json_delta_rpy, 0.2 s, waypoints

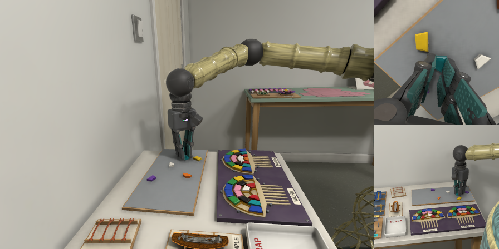R 819 50 30, 0 0 -100, 83 56 0, 14. Camera 689 742 338, 16 -94 -29, -99 -15 -4

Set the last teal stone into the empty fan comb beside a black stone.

{"arm": {"position": {"x": -6.4, "y": 4.6, "z": 13.3}, "rotation": {"roll": 0.0, "pitch": 0.0, "yaw": -3.2}, "grip": 0.10}}
